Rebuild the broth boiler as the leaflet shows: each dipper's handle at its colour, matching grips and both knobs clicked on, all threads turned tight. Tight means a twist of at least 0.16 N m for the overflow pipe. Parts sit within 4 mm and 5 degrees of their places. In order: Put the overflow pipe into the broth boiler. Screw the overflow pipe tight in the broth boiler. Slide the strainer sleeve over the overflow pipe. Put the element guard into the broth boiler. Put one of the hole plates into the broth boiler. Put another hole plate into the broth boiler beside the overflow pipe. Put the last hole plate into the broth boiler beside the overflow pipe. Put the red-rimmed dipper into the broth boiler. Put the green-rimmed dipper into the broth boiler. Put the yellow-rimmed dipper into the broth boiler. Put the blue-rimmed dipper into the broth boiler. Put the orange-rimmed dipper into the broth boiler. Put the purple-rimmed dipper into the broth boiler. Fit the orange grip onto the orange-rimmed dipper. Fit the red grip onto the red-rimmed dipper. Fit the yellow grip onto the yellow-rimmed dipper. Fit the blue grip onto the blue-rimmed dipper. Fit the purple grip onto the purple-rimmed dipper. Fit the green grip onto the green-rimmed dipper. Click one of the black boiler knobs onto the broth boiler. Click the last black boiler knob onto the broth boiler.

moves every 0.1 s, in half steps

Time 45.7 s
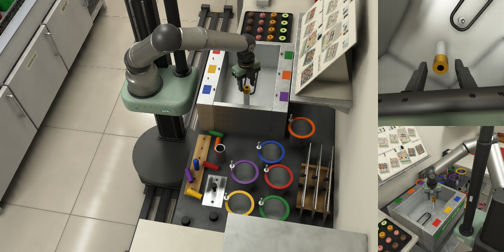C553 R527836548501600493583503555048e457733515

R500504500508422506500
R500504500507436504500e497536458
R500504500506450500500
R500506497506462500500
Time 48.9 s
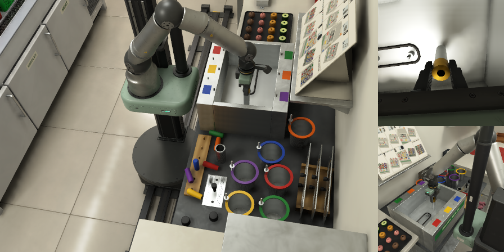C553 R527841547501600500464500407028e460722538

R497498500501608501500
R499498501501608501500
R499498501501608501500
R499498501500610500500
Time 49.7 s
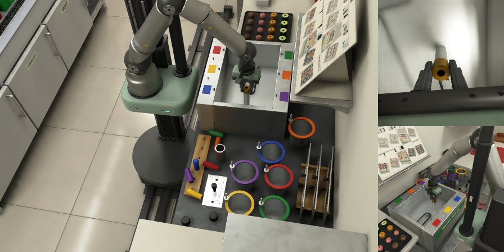C553 R527841547500600500410500544028e462720552

R499498501500610500500
R500498500500610500500
R500498500500608500500
R500496500500584500500
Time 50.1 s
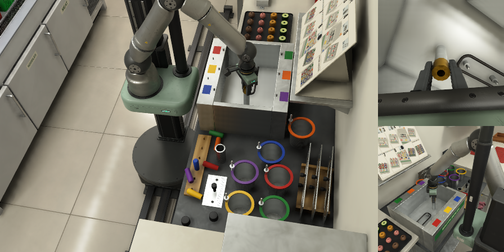C553 R527841547500600500472500596028e463719559

R500496500500540500500
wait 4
R500494500
hold
R501492501
hold
hold
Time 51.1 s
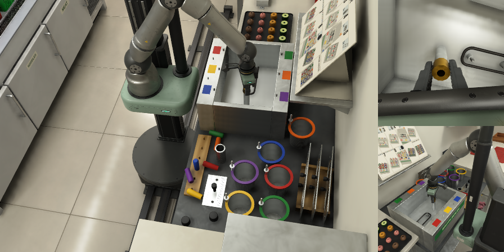C553 R527841547500600500489500599028e463720560

R500492500500500500512
hold
R499496501
hold
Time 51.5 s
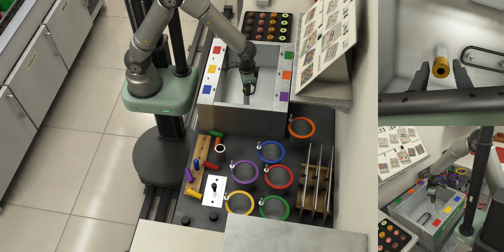C553 R527840547500600500489500599040e463719560

R500502500500476500500
R500502500500436500500
R499500499500408500500
R499500499500398500500
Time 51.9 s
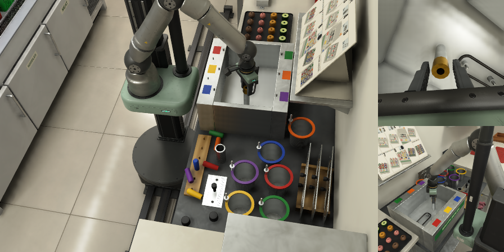C553 R527841547500600500450500586040e462719557

R500500500500396500500
R500500500500398500500
R500500500500398500500
R500500500500398500500e496504465
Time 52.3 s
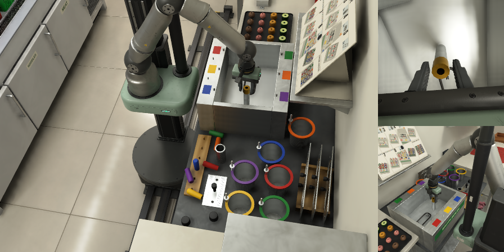C553 R527840547500600500403500526040e461719551

R500500500500398500500
R500500500501398501500
R499500501501396501500
R500500500500398500500
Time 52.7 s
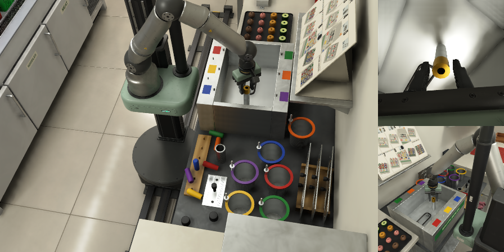C553 R527841547500600500414500450040e460721544

R500500500500398500500
R500502500500396500500
R500500500500398500500
R500500500500398500500
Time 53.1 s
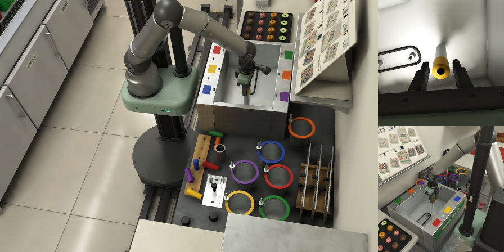C553 R527841547500600500474500404040e460722537

R500500500500398500500
R500500500500398500500
R500500500500396500500
R500500500500396500500
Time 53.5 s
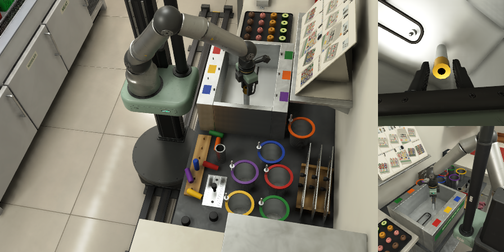C553 R527841547500600500550500413040e459725530

R500500500500398500500
R500500500500398500500
R500502500500398500500e496526453
R500500500500398500500
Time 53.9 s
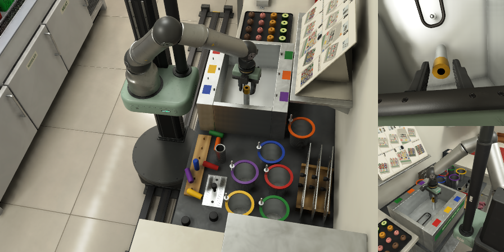C553 R527841547500600500596500473040e458730521

R499500499500398500500
R500500500500398500500
R500500500500420500500
R500500500500462500500
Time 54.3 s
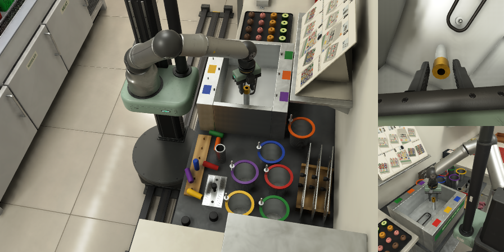C553 R527840547500600500590500543040e457735513

R500500500
hold
hold
hold
hold
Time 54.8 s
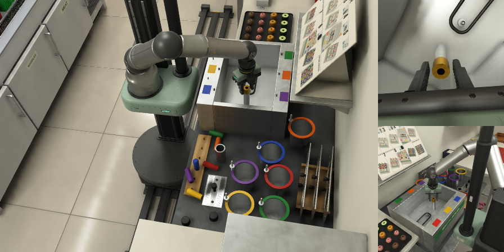C553 R527840547500600500589500546040e458736512

R500504500
hold
hold
hold
R500500500500500500460
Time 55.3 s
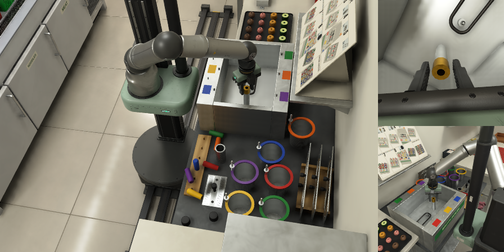C553 R527841547500600500589500546040e458736512

hold
hold
hold
R500500500500524500500
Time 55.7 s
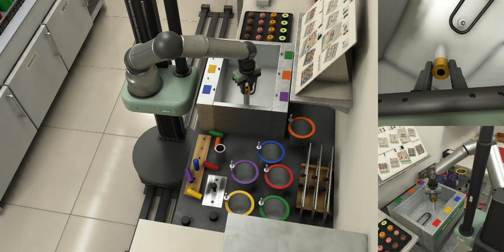C553 R527841547500600500589500546028e458736512

R500500500500566500500
R500500500500594500500
R499500501500602500500
R499500501500602500500
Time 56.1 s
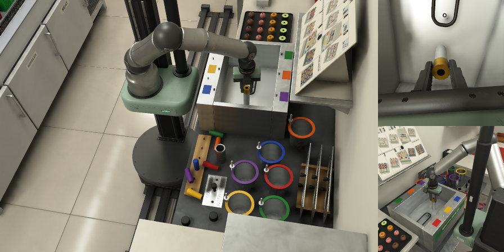C553 R527841547500600500599500486028e458731520

R500500500500602500500
R499500501500604500500
R499500501500604500500e503482534
R499500501500602500500
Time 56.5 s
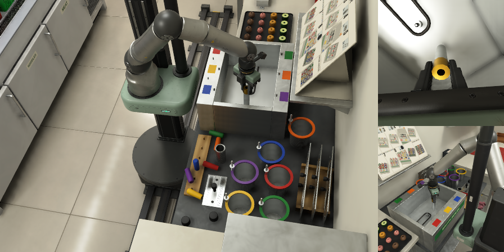C553 R527841547500600500560500420028e459726528

R499500501500602500500
R499500501500602500500
R499500501500604500500
R499500501500604500500
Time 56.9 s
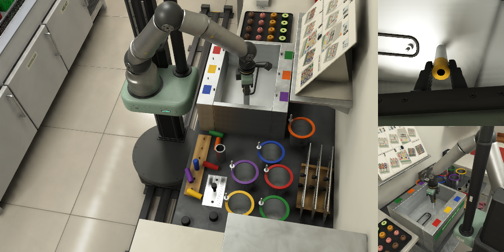C553 R527841547500600500487500401028e460723536

R499500501500602500500
R499500501500602500500
R499500501500604500500
R499500501500604500500
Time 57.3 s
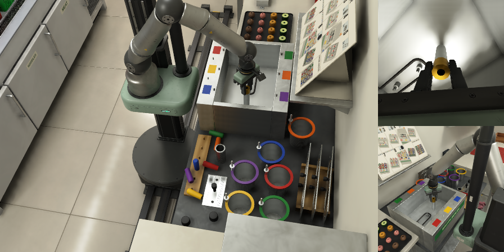C553 R527841547500600500420500440028e461721543

R499500501500602500500
R499498501500602500500
R499498501500602500500
R499498501500604500500
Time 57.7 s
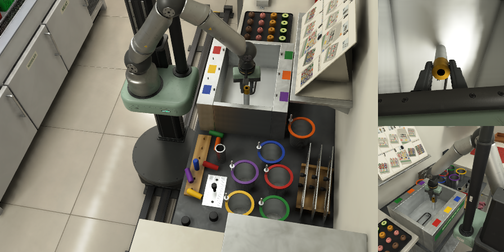C553 R527841547500600500401500513028e462720550

R499498501500604500500
R499498501500602500500
R499498501500602500500
R499498501500602500500
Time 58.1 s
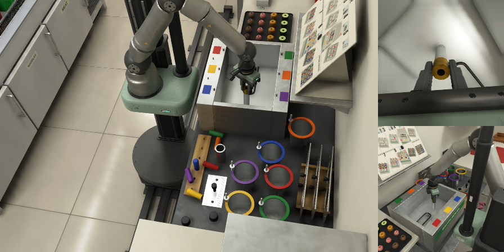C553 R527841547500600500439500579028e463719556

R499498501500604500500
R499498501500580500500
R499498501500538500500
hold
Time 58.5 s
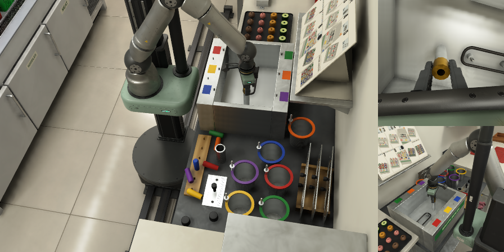C553 R527841547500600500491500600028e463719560

hold
R500498500500498500513
hold
hold
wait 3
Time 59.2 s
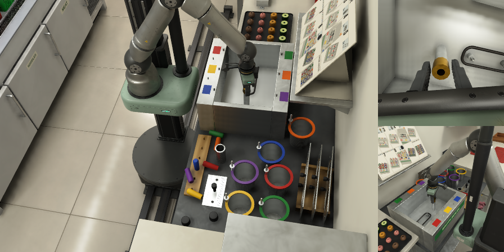C553 R527841547500600500491500600041e463719560

hold
hold
R500500500500494500500
R500500500500458500500
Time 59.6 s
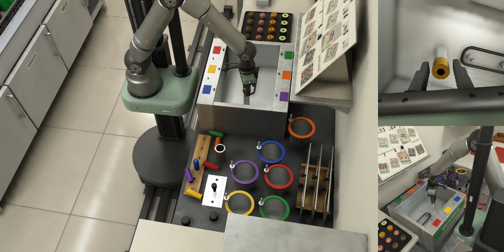C553 R527841547500600500484500599041e463719560

R500500500500418500500
R500500500500400500500
R500500500500396500500
R500500500500396500500
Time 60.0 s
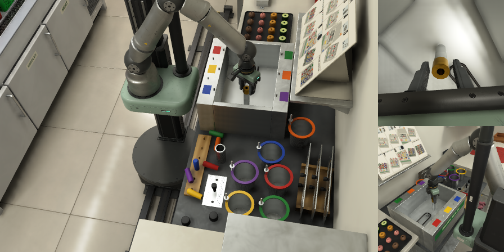C553 R527841547500600500421500562041e462719555

R500500500500398500500
R499500501501396501500
R499500501501396501500
R500500500500398500500
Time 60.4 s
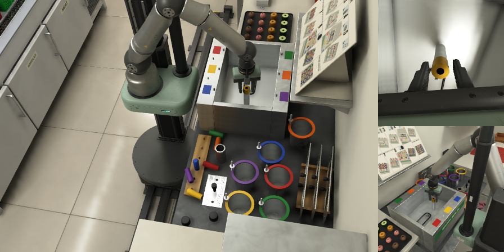C553 R527841547500600500401500488041e461720549

R500500500500398500500e496506465
R500500500500396500500
R501500499500396500500
R500500500500398500500
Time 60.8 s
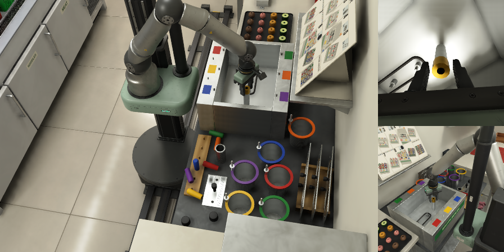C553 R527841547500600500439500421041e460721542

R500502500500398500500
R500500500500398500500
R500500500500398500500
R500500500500396500500
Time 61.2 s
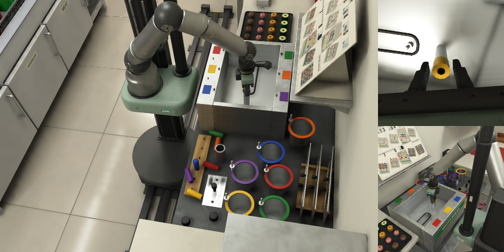C553 R527841547500600500512500401041e459723535

R500500500500396500500
R500500500500396500500
R500500500500396500500
R500502500500398500500
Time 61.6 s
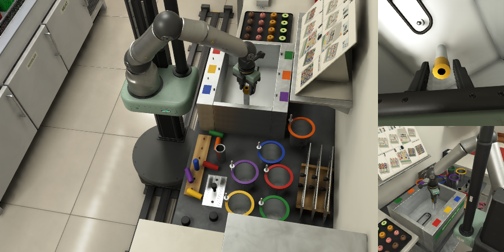C553 R527841547500600500579500439041e459726527

R500500500500398500500e497526455
R500500500500396500500
R500500500500404500500
R500500500500442500500
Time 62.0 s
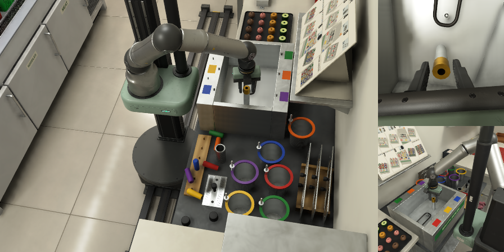C553 R527841547500600500600500506041e458732517

R500500500500480500500
hold
hold
R500500500500500500460
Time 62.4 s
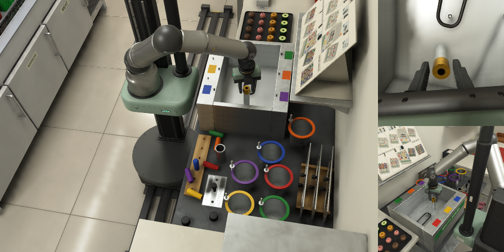C553 R527841547500600500600500509038e458733516

hold
hold
hold
R500500500500508500500
R500500500500544500500
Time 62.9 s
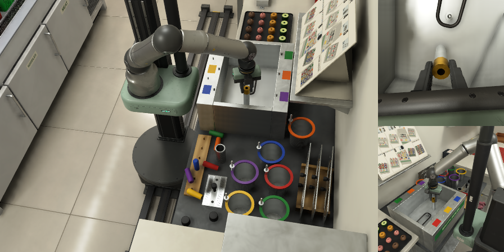C553 R527841547500600500600500507028e458732517

R500500500500582500500
R499500501500600500500
R499500501500604500500
R499500501500602500500
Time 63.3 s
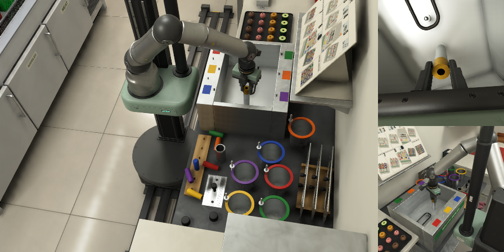C553 R527841547500600500581500442028e458727525

R499500501500602500500
R499500501500604500500
R499500501500604500500
R499500501500602500500
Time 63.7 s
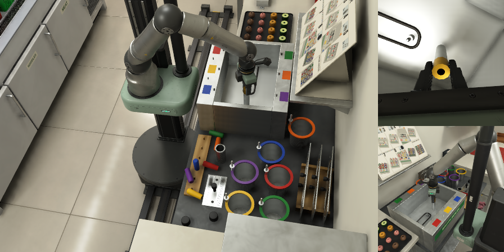C553 R527841547500600500517500401028e459724534

R499500501500602500500
R499500501500604500500
R499500501500604500500
R499500501500602500500
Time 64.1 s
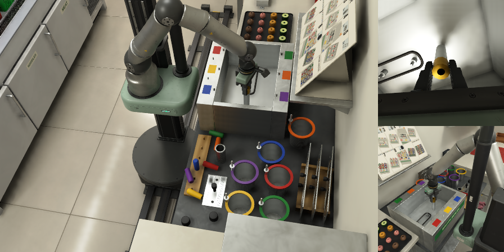C553 R527841547500600500442500419028e460721541

R499500501500602500500
R499500501500604500500
R499500501500602500500
R499500501500602500500
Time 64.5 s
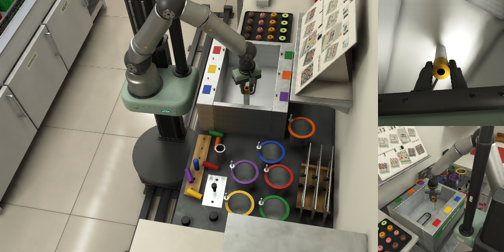C553 R527841547500600500402500483028e461720548

R499498501500604500500
R499498501500604500500
R499498501500602500500
R499498501500602500500
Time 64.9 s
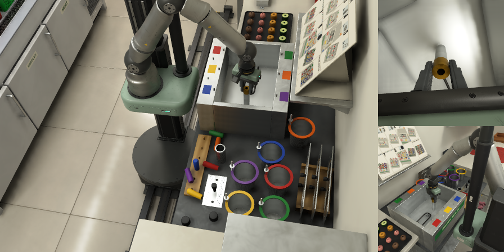C553 R527841547500600500418500557028e462720554

R499498501500604500500
R499498501500604500500
R500498503500596500500
R499498501500560500500
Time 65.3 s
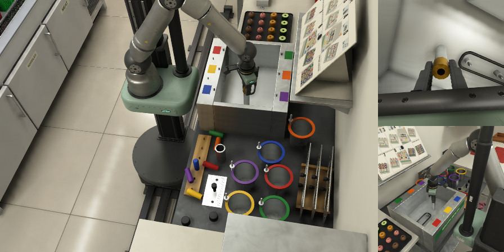C553 R527841547500600500480500598028e463719560

hold
R500498500500502500500
hold
R500498500500500500513
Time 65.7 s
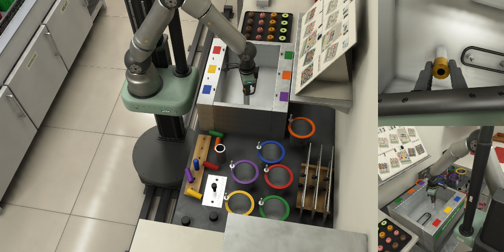C553 R527841547500600500490500599028e464719560

hold
hold
hold
R500500500500492500500
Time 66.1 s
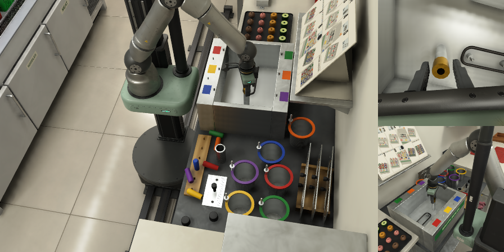C553 R527841547500600500489500599041e463719561

R500500500500456500500
R500500500500420500500
R500500500500404500500e494500466
R500500500500400500500
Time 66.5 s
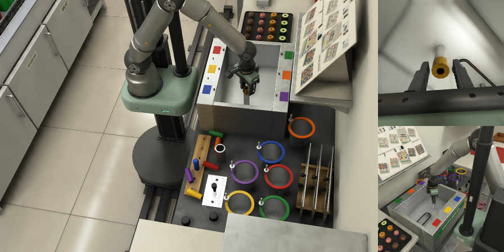C553 R527841547500600500435500576041e463719556

R500500500500400500500
R500500503500400500500
R500500500500400500500
R499502499501400501500
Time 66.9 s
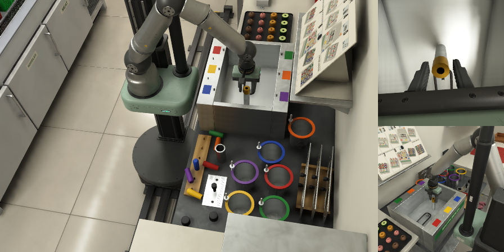C553 R527841547500600500401500511041e461720550

R500502500501400501500
R500500500500400500500
R500498500500400500500
R500500500500400500500
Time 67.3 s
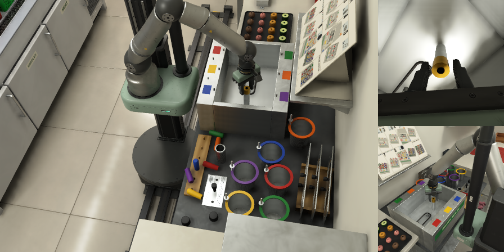C553 R527841547500600500421500439041e461721544

R500500500500400500500
R500500500500400500500
R500500500500400500500
R500500500500400500500
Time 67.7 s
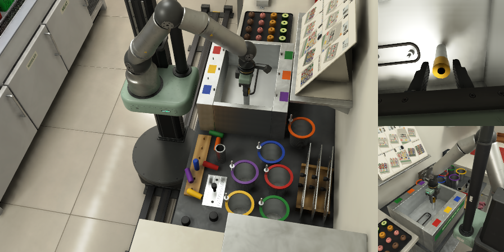C553 R527841547500600500485500401041e460722537

R500500500500400500500
R500500500500400500500
R500500500500400500500
R500500500500400500500
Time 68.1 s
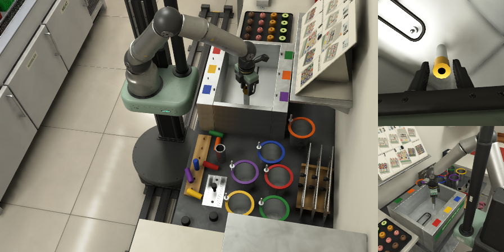C553 R527841547500600500557500418041e459725530

R500502500500400500500
R500502500500408500500
R500500500500444500500
R500498500500480500500
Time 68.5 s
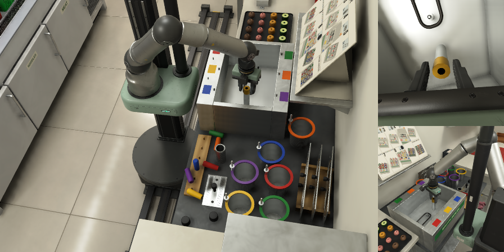C553 R527841547500600500591500459041e458728523

R500500500
hold
hold
hold
R500500500500500500460
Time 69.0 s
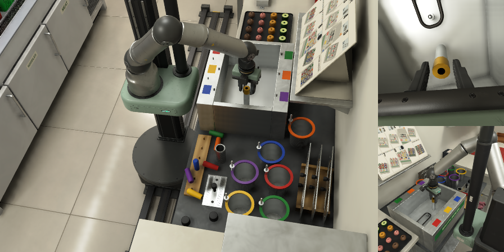C553 R527841547500600500592500460041e458728523

hold
hold
hold
R499500501500524500500e500498503
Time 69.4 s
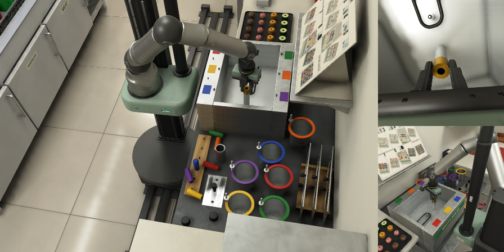C553 R527841547500600500591500458028e458728523

R499500501500566500500
R499500501500594500500
R499500501500604500500
R499500501500606500500
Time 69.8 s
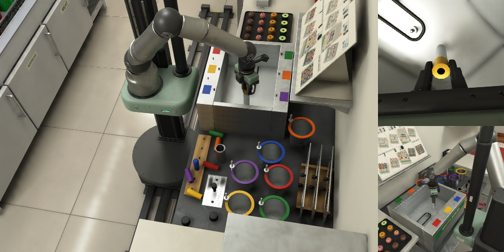C553 R527841547500600500542500409028e459725529

R499500501500604500500
R499500501500604500500
R499500501500604500500
R499500501500604500500
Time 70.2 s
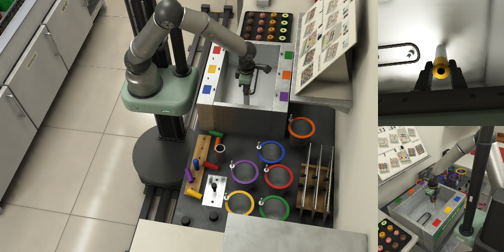C553 R527841547500600500466500406028e460722537

R499500501500604500500
R499500501500606500500
R499498501500606500500
R499498501500604500500
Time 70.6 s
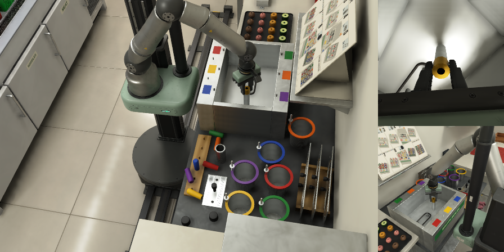C553 R527841547500600500409500459028e461721545

R499498501500604500500
R499498501500604500500
R499498501500604500500
R499498501500606500500
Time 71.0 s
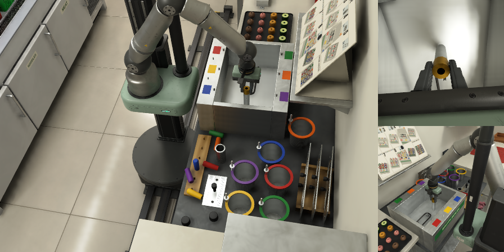C553 R527841547500600500406500535028e462720551

R499498501500606500500
R499498501500606500500
R497498500500608500500
R499498501500584500500
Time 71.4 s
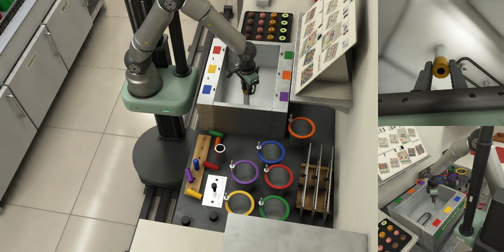C553 R527841547500600500456500590028e463719557

R499498501500542500500
hold
hold
R499500501500502500536
